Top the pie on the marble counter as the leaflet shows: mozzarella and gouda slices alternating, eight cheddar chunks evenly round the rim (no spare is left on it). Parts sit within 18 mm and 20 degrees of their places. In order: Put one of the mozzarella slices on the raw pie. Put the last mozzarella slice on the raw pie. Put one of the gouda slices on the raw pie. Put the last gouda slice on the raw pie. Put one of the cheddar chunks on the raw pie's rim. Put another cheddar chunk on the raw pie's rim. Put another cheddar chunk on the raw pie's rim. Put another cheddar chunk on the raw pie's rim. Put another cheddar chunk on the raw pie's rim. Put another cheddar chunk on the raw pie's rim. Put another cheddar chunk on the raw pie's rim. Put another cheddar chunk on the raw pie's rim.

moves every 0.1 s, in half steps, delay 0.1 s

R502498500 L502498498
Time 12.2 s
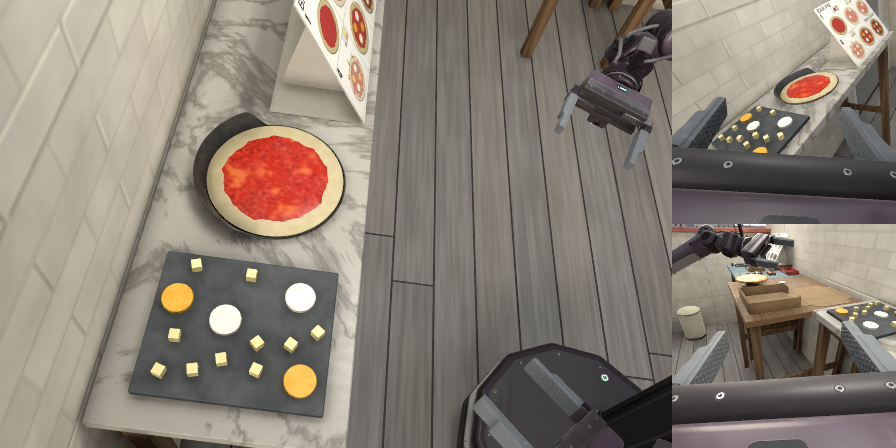C558 R619671400453507412412490546110e730664448 L565665303440507579574543552110e675688232

B504498498
R502500498 L502500500 B513493494
B525485489
B537478485
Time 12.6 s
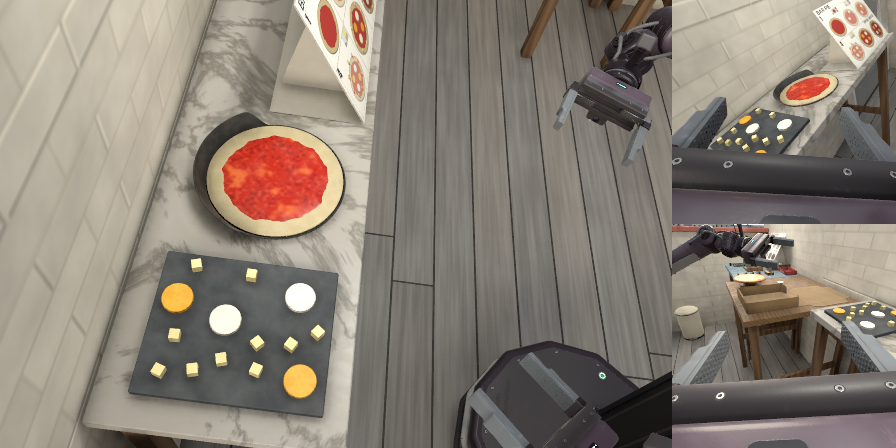C558 R618670402452507413412490547110e729664449 L563664307441507580574543551110e672688234

B545473481
B550471479
B551470478
B548471479
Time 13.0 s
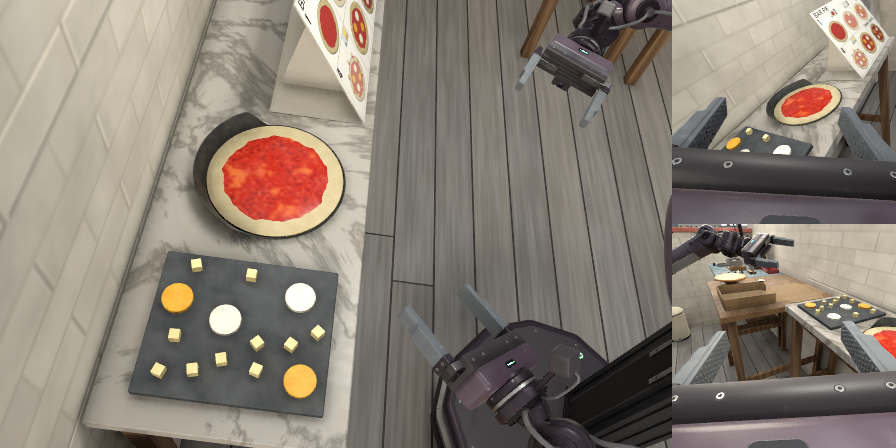C558 R604671425447507415415490552110e720664462 L544665332446507584577543547110e652688250

B542475482
B534480485
B523486490
B510494495
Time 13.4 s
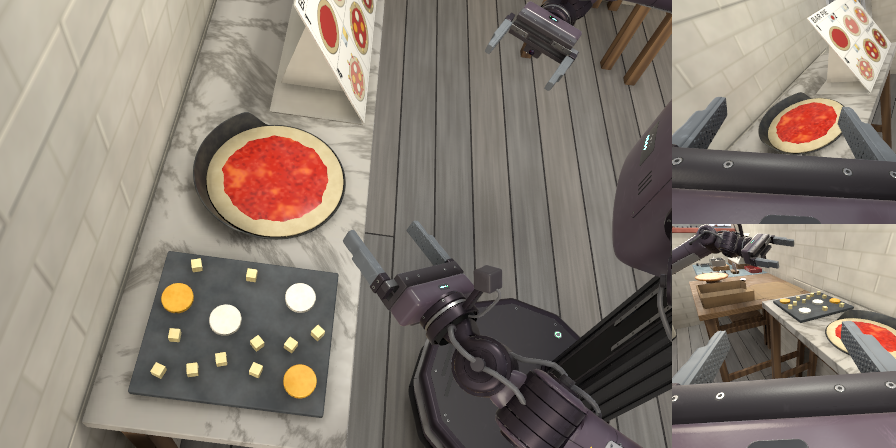C558 R595671444443507418418491557110e713664476 L530665355450507586580543543110e632688269

hold
hold
hold
hold
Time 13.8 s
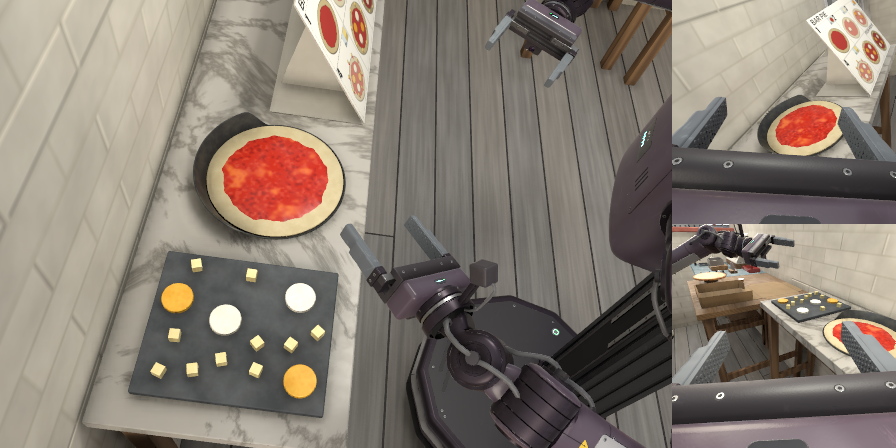C558 R595671444442507419418490557110e712664477 L530664355450507587580543542110e630688271

hold
hold
hold
hold
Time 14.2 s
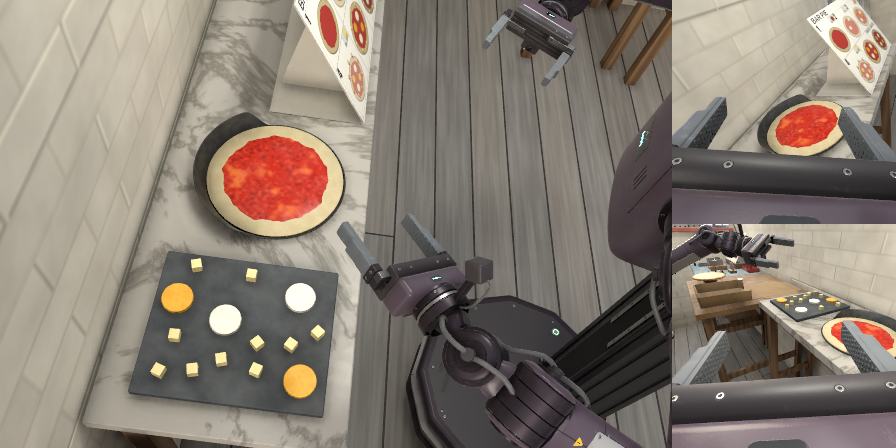C558 R594671445442507419418490557110e711664478 L529665356450507587580543542110e629688271

hold
L488524498497496492460
L475546495492492483460
L471552492489490475460
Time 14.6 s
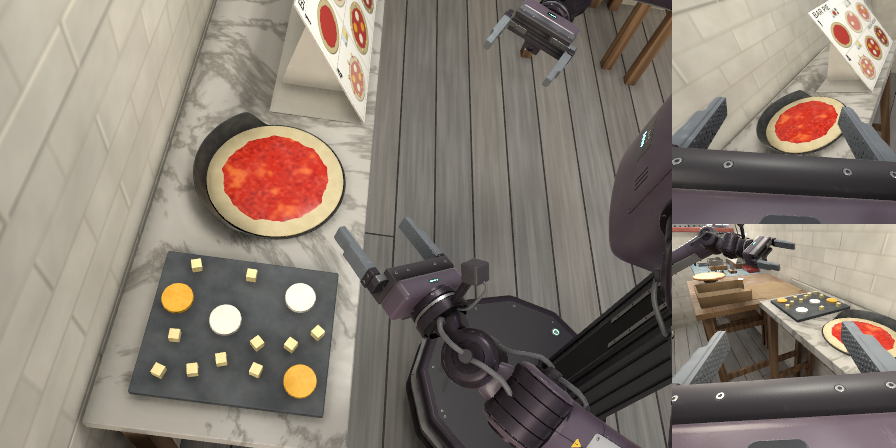C558 R595671445442507419418490557110e711664478 L527668356449511585581540543110e629688271

L473550491486488471500
L473550493486486471469
L475550495486484469500
L475550495486482469500
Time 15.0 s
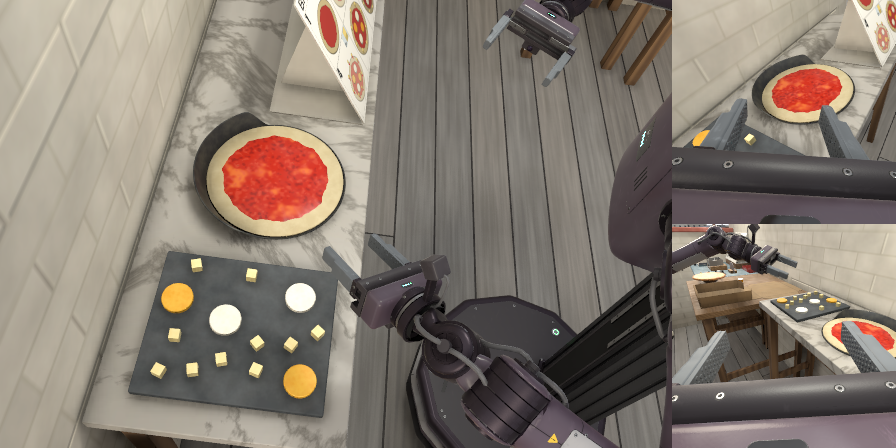C558 R595671445442507419418490557110e711664478 L521680354446530579584527548068e622684267

L475548495488482471500
L475550493488482471500
L477550493488482471500
L477548493488482471500
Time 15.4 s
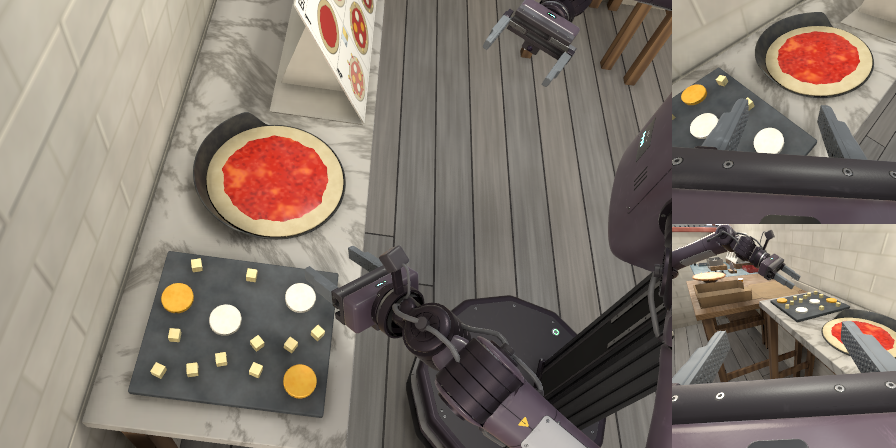C558 R594671445442507419418490557110e712664478 L515691353445549567581513557068e612680264

L477548495489480473500
L477552493491480475500
L479556493491484479500
L483550494494490487500
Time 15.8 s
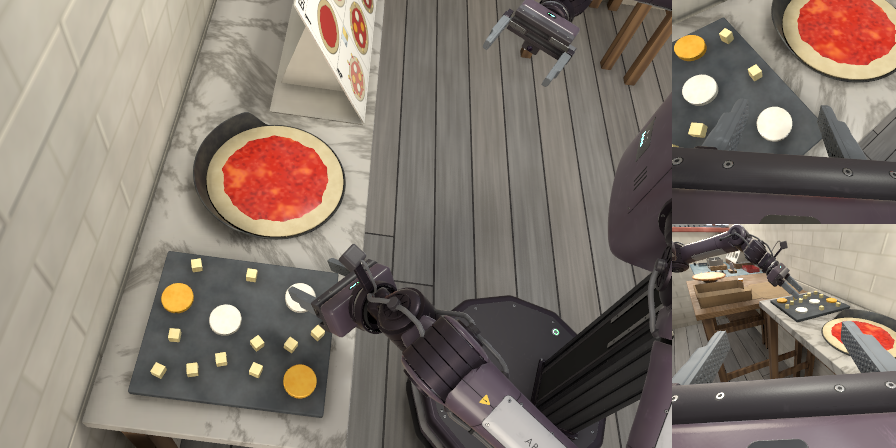C558 R594671445442507419418490557110e712664478 L509703352448565555574502568068e599674263

L487540496e495516511
L496522497
hold
hold
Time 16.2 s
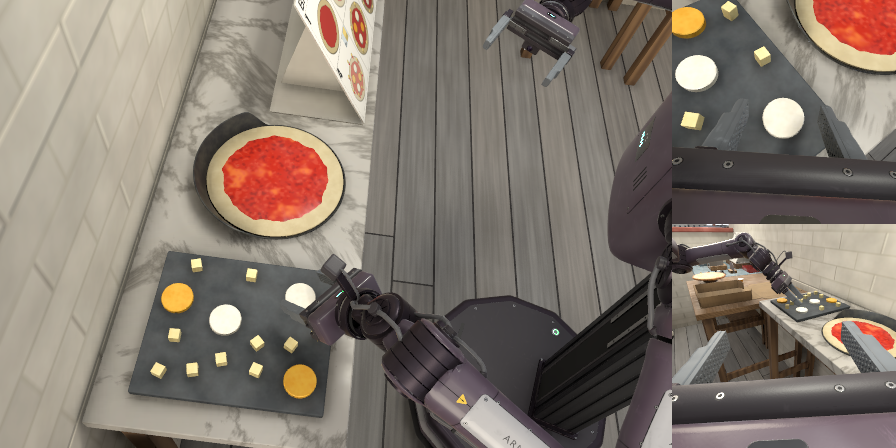C558 R594671444442507419418490557110e712664478 L507710352449568552572500570068e597675265

hold
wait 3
L504496500
hold
hold
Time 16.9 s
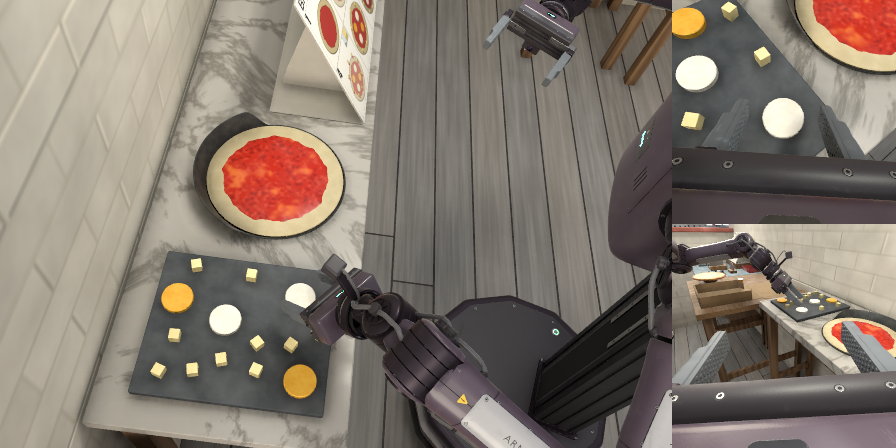C558 R594671445442507419418490557110e712664478 L507710352449568552572500570068e597675265

hold
L497522506
L491544511500500500487
L493540509
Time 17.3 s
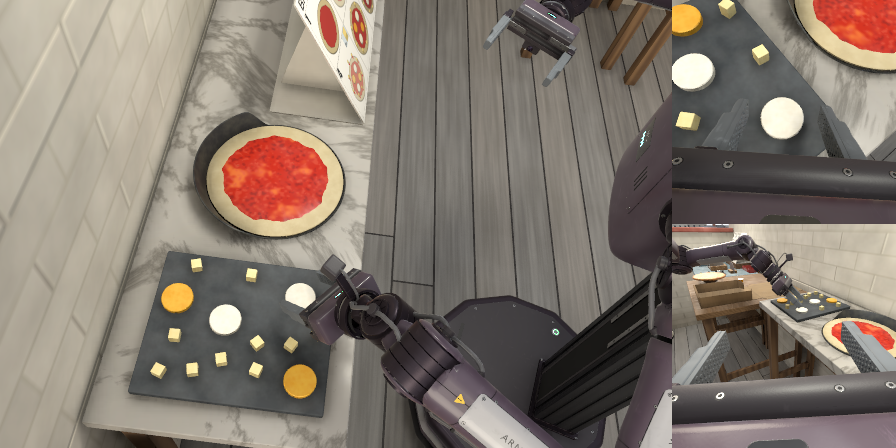C558 R595671444442507419418490557110e712664478 L506713353449568552572500570068e597676265

L497526504
L500512502
hold
hold
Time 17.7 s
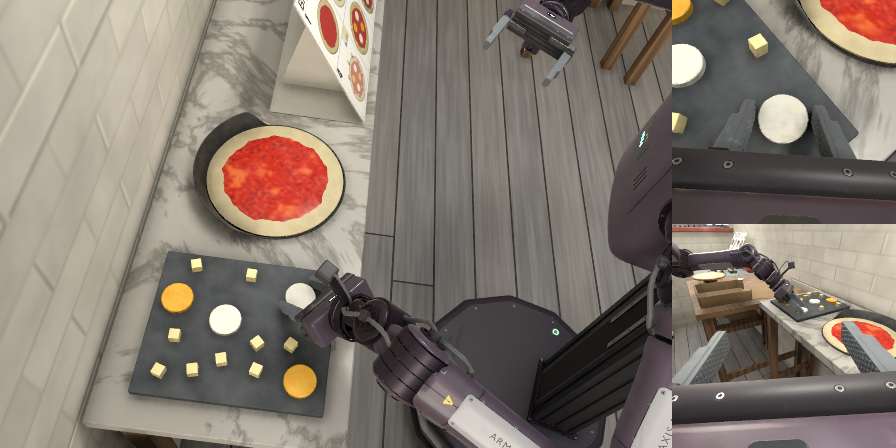C558 R594671445442507419418490557110e712664478 L505719354449568552572500570055e597678267

L502498498500500500490
hold
L502494500
L502470500
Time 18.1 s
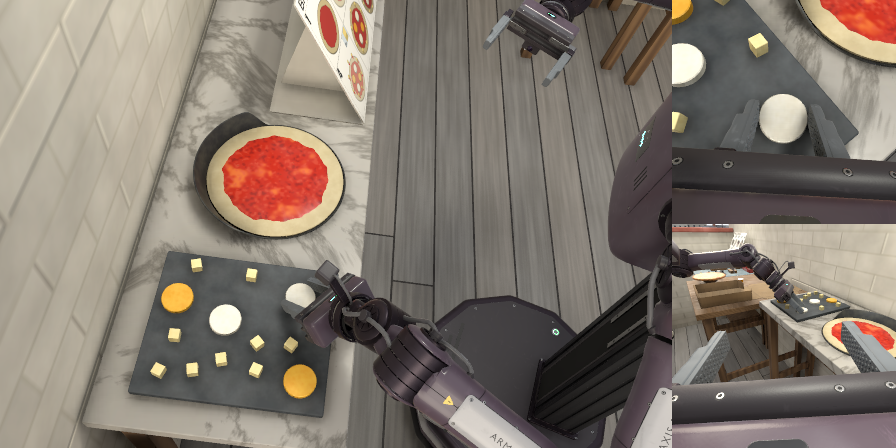C558 R594671445442507419418490557110e712664478 L505719354449568552572500570047e597678267

L502446498
L502460498
L502486500
hold
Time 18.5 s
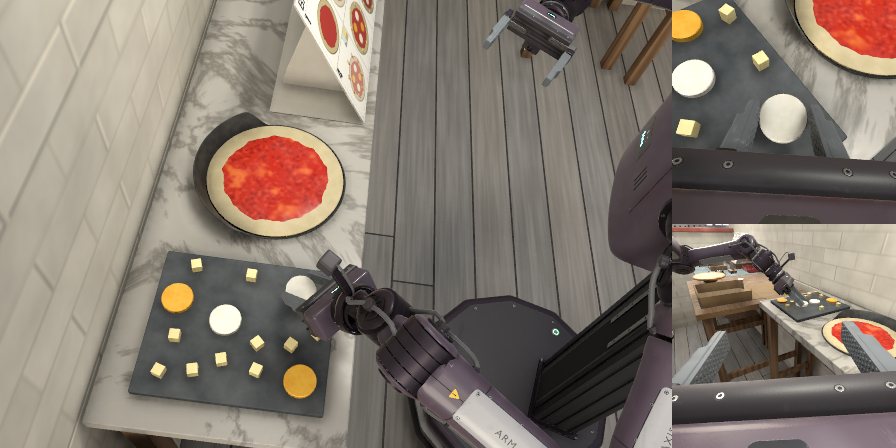C558 R595671445442507419418490557110e712664478 L505711354449568552572500570047e595675266

hold
L499488526502498502496e486516518
L497478555502494502500e468528536
L495478575500486500500e454536554
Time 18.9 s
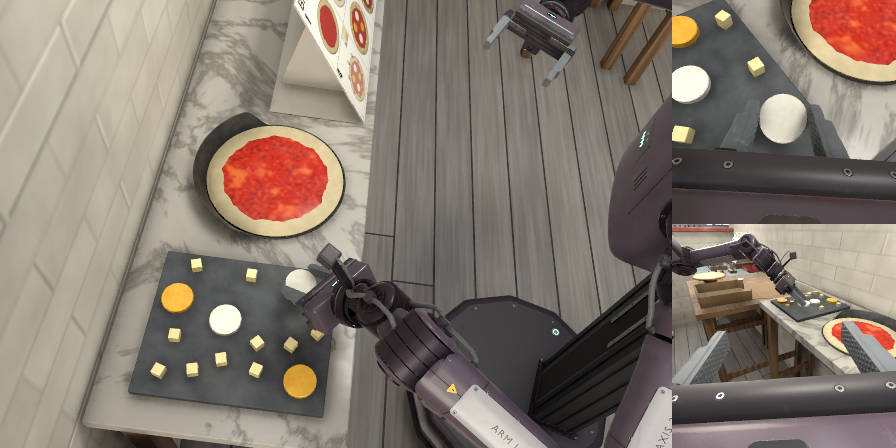C558 R595671444442507419418490557110e712664478 L505710358448567552571500571047e593677267

L494482585500482500500e450542569
L493486594500480502500
L493492594500480502506
L493496594502480502500
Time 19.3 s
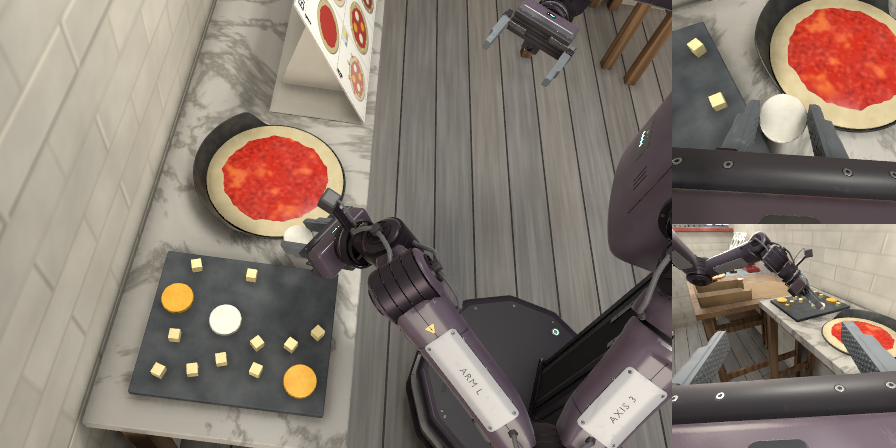C558 R594671445442507419418490557110e712664478 L503706377441567545560500580046e583685282

L495504591502480502500
L494516585500480502506
L495530575500482502500
L497542555502488502500
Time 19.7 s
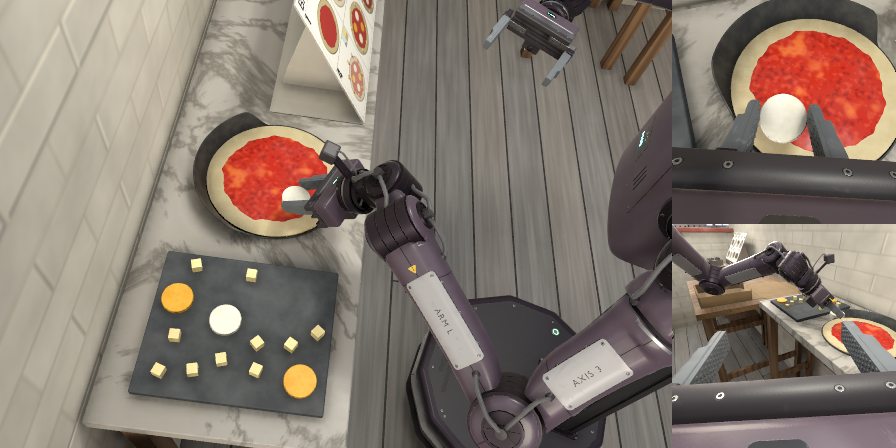C558 R595671445442507419418490557110e712664478 L501709397434567535548500588046e575691300

L498546532502494500500
L500540514
L500532504500498500514
L500516498500498502500
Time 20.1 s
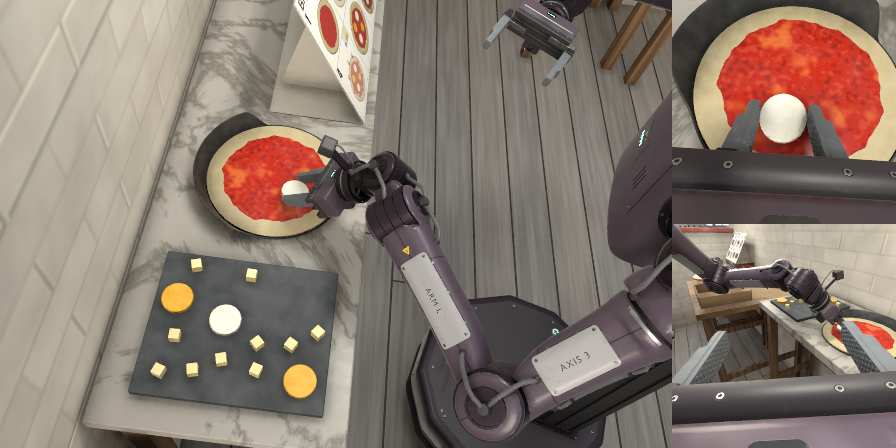C558 R595671445442507419418490557110e712664478 L501718404433567533544500590046e572689304

L502504498
hold
hold
hold
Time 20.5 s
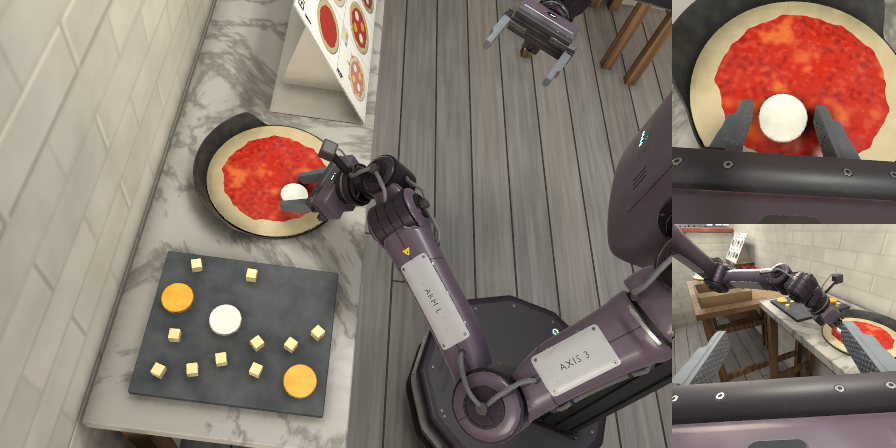C558 R595671445442507419418490557110e712664478 L501720404432566532543500590060e571689303

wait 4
L500500496
hold
hold
L502498498
hold
L502494498
L503470494
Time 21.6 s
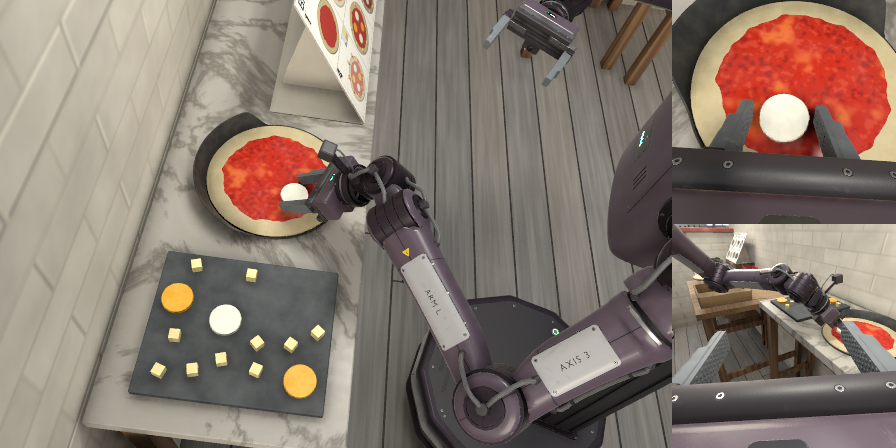C558 R595671445442507419418490557110e712664478 L501720404432566532543500590060e571689303

L502446486500500500508
L491440459500498500500
L479448432502494500500e523516489
L471468413502492500500e525510475
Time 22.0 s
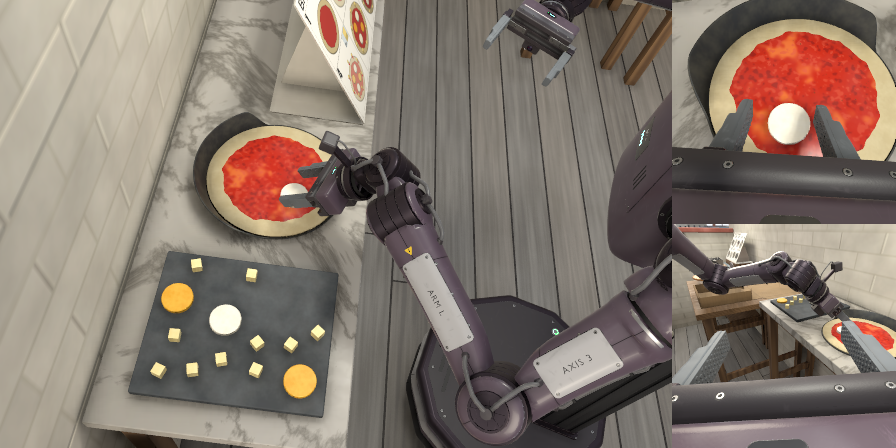C558 R595671445442507419418490557110e712664478 L500710400432566532543500590060e573690303

L468486407500492500500e519498461
L464496404500490502500e516490454
L464500404500490502500e518486451
L466500405500492502500
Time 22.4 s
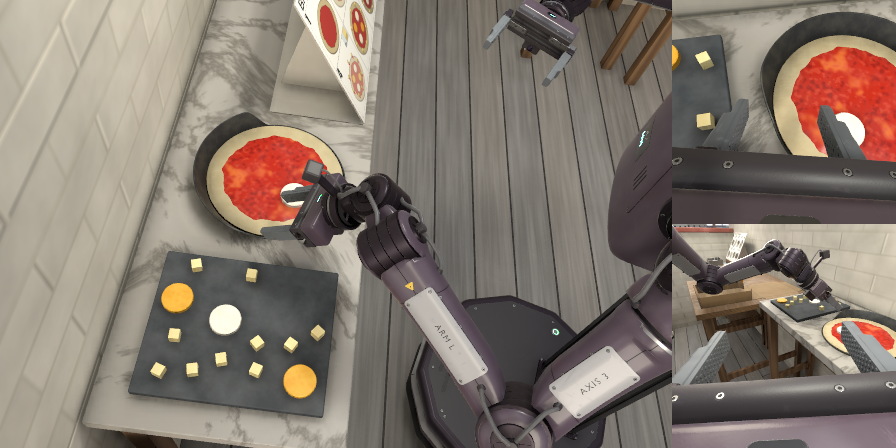C558 R595671445442507419418490557110e712664478 L493706381430565528537500593068e578690295

L466500405500492502500
L466504405500490500500
L468506405500490500500e517482460
L471510413500492502500e520482463
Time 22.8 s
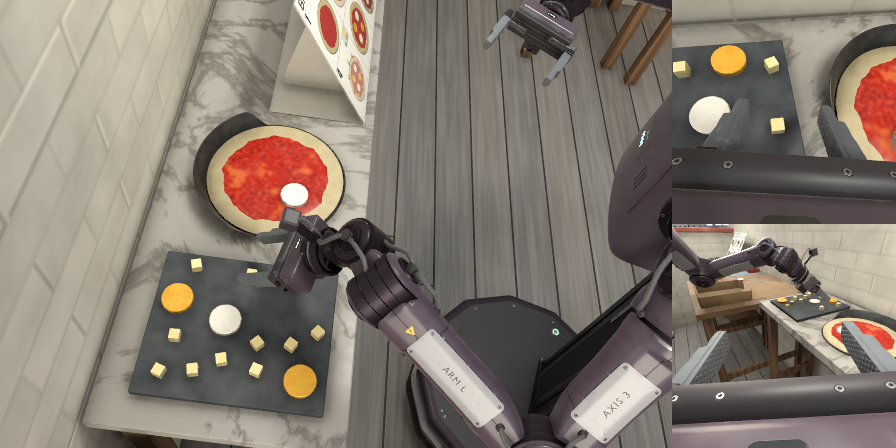C558 R595671445442507419418490557110e712664478 L485707360428565524531500595068e582686284

L475512425500494502500e516482468
L481510442
L487508459500498500500
L496502480
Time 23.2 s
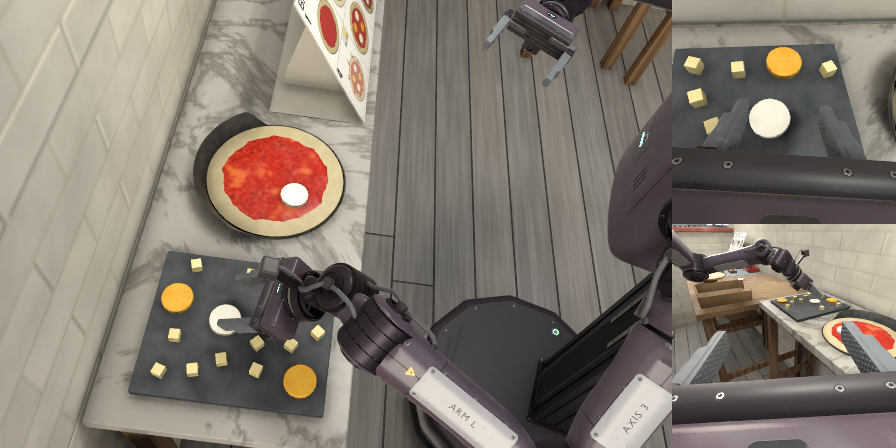C558 R595671444442507419418490557110e712664478 L479709344426564521526500596068e585682276

L499500492
hold
hold
hold
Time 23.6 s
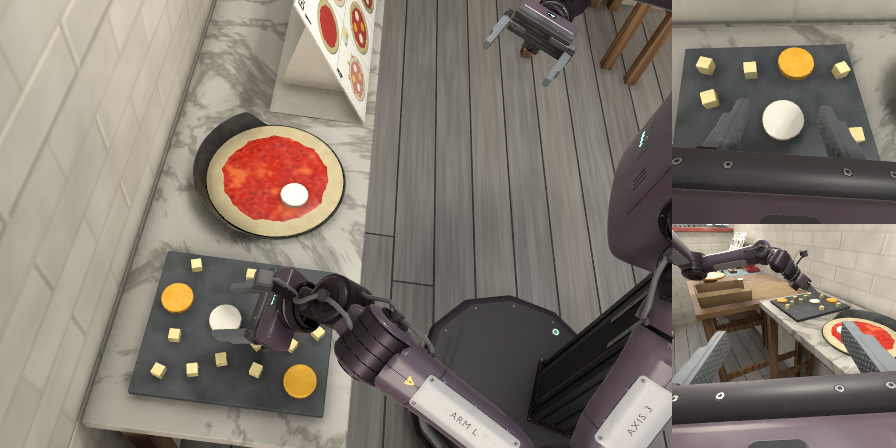C558 R594671445442507419418490557110e712664478 L478710341426564520526500597068e586681275

hold
L504498501
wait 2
L502500500
hold
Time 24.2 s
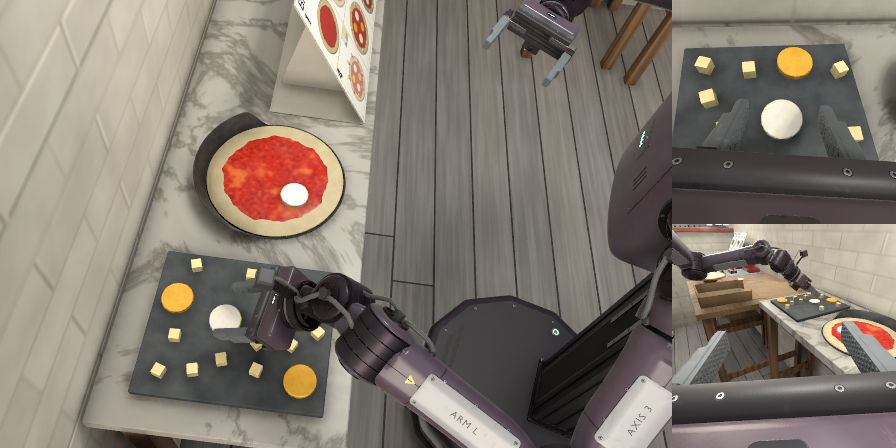C558 R594671445442507419418490557110e712664478 L478710342426564520526500597068e586681275

hold
L494520501
L486542502500500500487
L488540503
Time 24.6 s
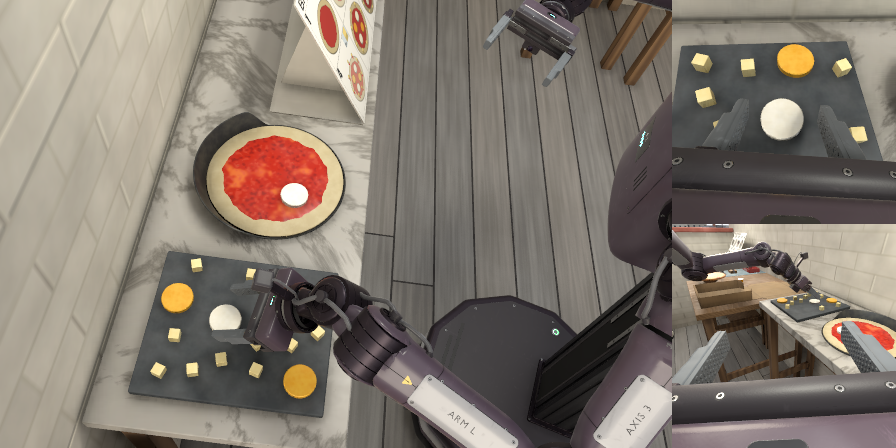C558 R595671445442507419418490557110e712664478 L477713342426565520526500597068e586681275

L494524501
L500510500
hold
L504500500
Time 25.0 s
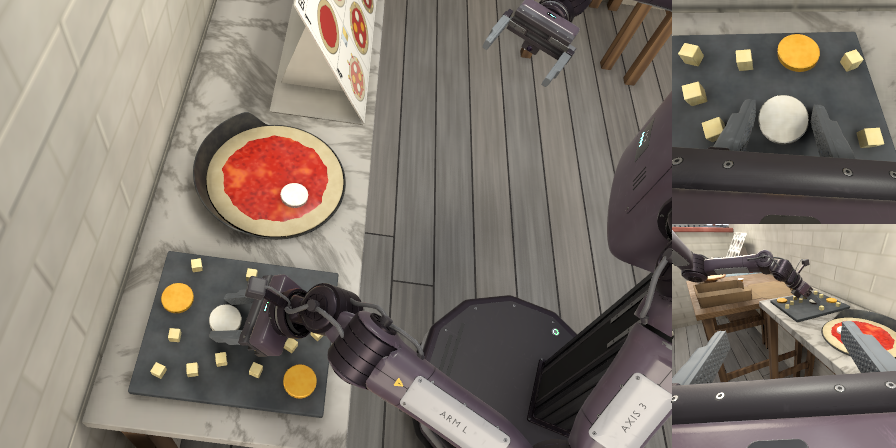C558 R594671445442507419418490557110e712664478 L476718342426564520526500597055e586682277

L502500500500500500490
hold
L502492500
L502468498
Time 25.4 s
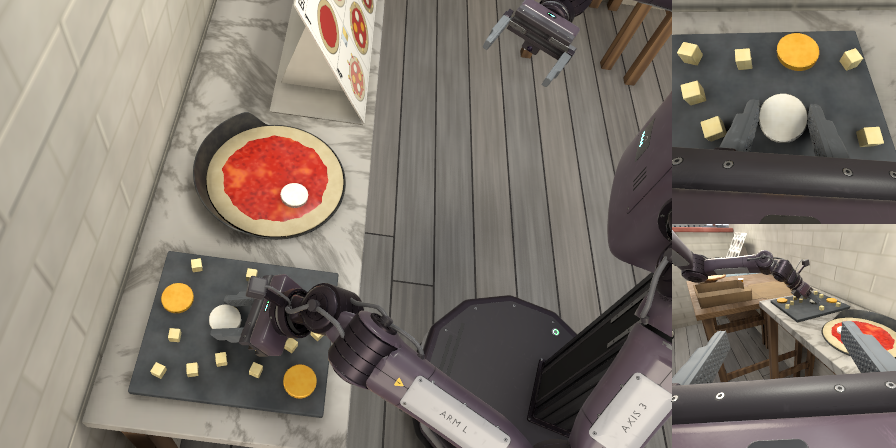C558 R594671445442507419418490557110e712664478 L476719342426565520526500597047e586682277

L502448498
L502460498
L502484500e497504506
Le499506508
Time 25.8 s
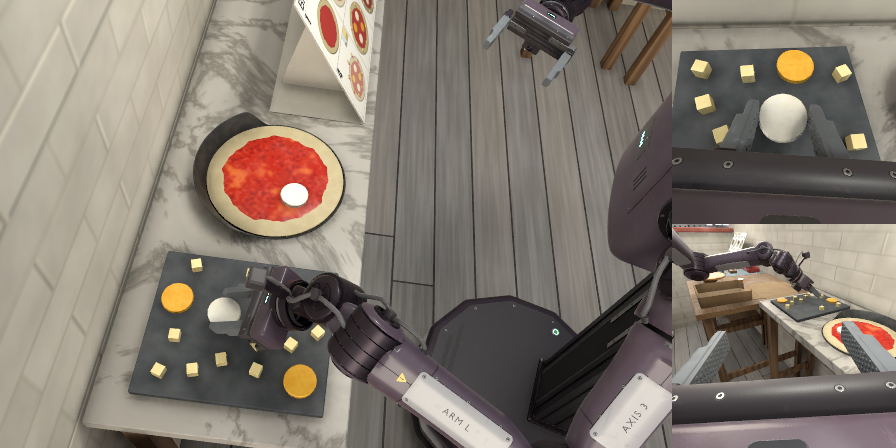C558 R595671445442507419418490557110e712664478 L476711342426565520526500597048e584681276

hold
L502498504500500500506
L506490530500500500506
L507480560500504502500
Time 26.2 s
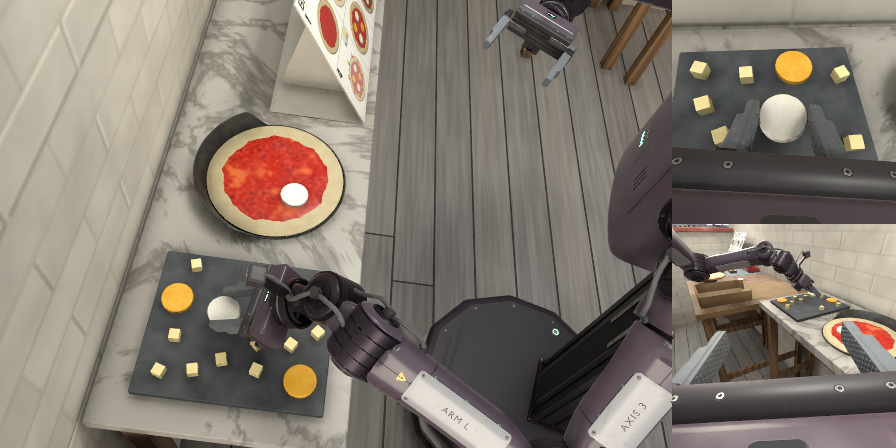C558 R594671444442507419418490557110e712664478 L476711343426565520526500597047e584682277

L509476586500510502506
L513480601500514500500
L513488605500514500506e469520560
L513494605500514502500e473520560
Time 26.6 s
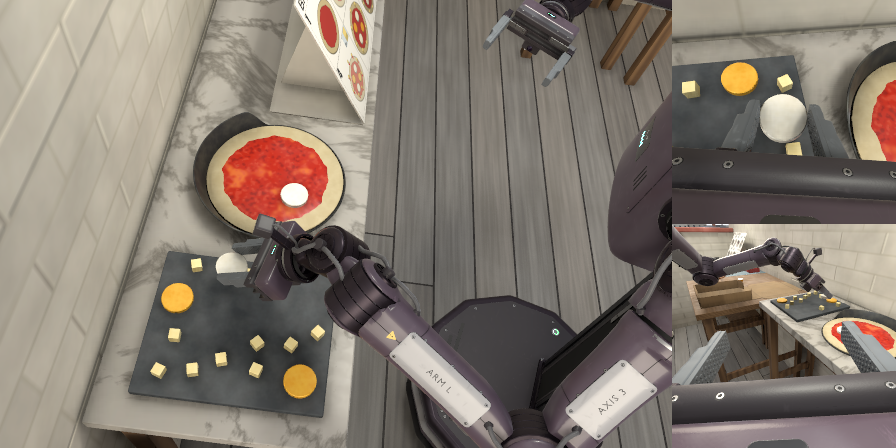C558 R594671445442507419418490557110e712664478 L478707363428564525533500594046e578685286

L513496605500516502500e473514558
L511496605502516502500e471508560
L511498605502516502500e473504560
L513498607500516502500e473500562
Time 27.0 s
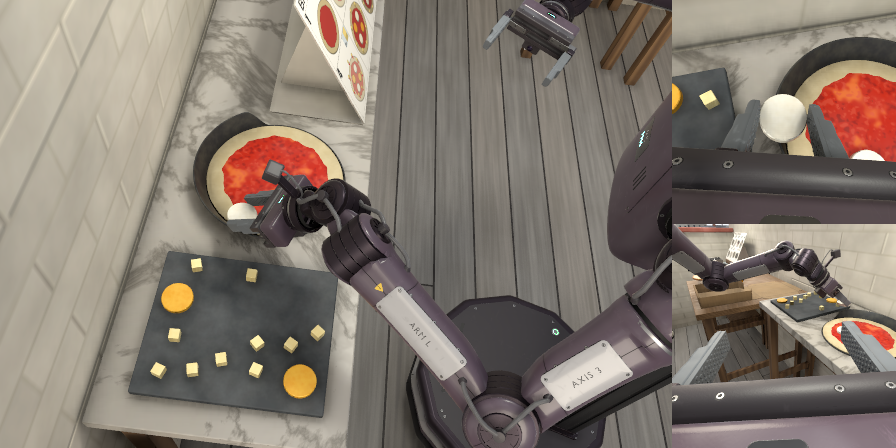C558 R595671445442507419418490557110e712664478 L480706387431564534544500590046e572688299

L513498605500516502500e474496564
L513502605502516500500e476494565
L513512601502514500500e480492563
L512524593500514502500e485492558
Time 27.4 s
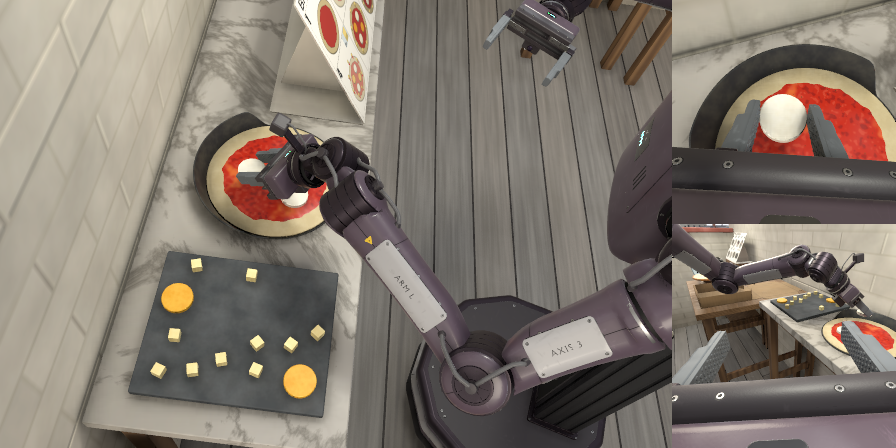C558 R595671445442507419418490557110e712664478 L482707411435563542554500584046e567688313

L509540569500510502500
L507548543
L504544520502502500500
L503534506502502500514
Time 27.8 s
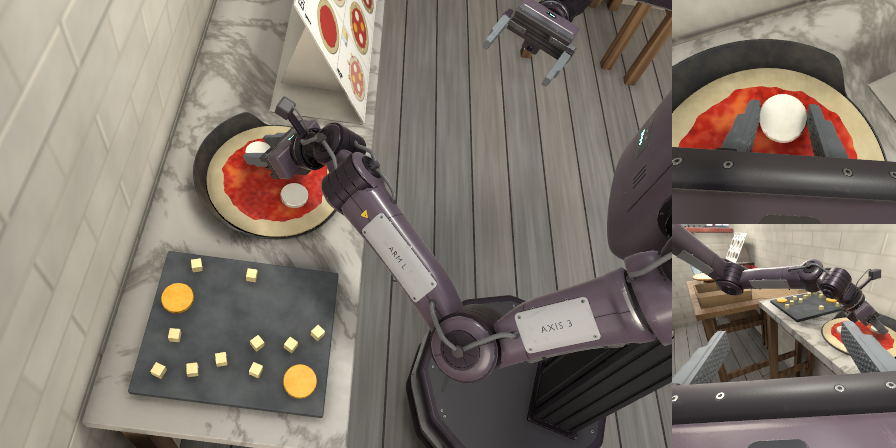C558 R595671445442507419418490557110e712664478 L484716425437563546559501581046e565687323

L502518498
hold
hold
hold
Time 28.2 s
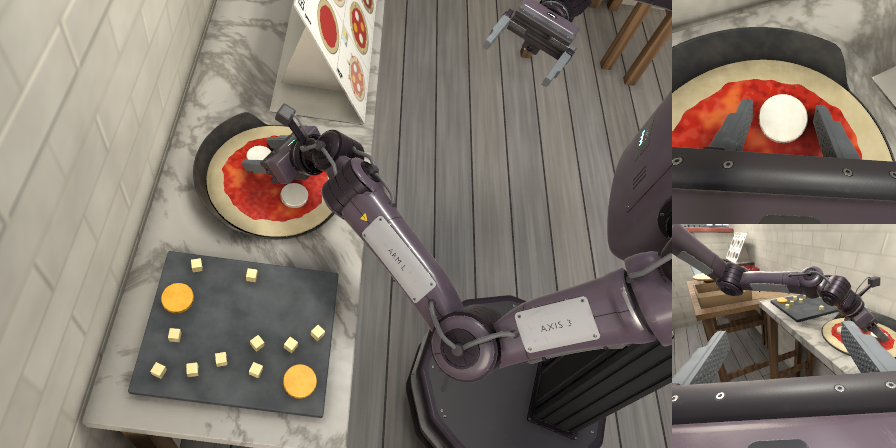C558 R595671445442507419418490557110e712664478 L484720425437563546560500580060e565687323

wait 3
L500500496
hold
L500498496
hold
hold
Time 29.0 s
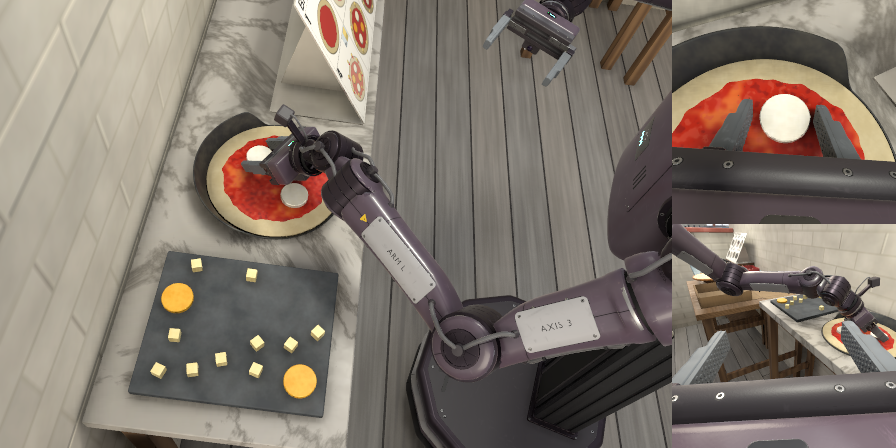C558 R595671445442507419418490557110e712664478 L484720425438563546559500580060e565687323

L503464490
L501434478500498500508
L489434447500494500500
L475454414500490500500e504502463
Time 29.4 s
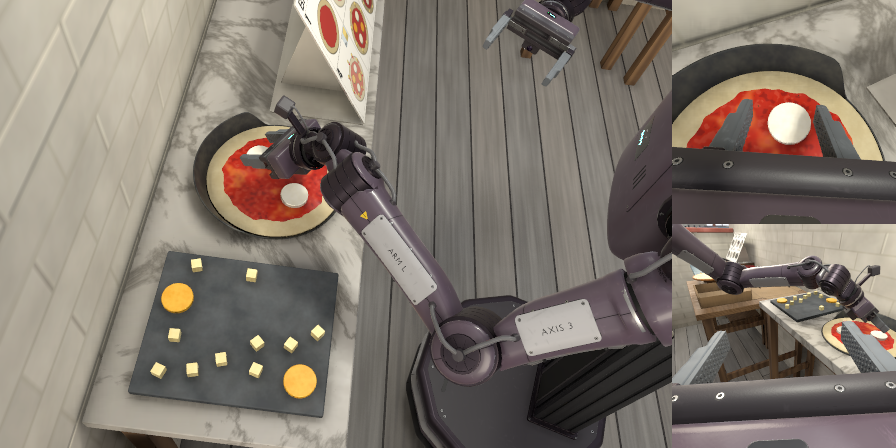C558 R595671445442507419418490557110e712664478 L484711422437563546559500581060e565686322

L467474395500486500500e510504454
L462490390500484500500e510500450
L462498390500484500500e510496448
L462500392500484500500e510494450
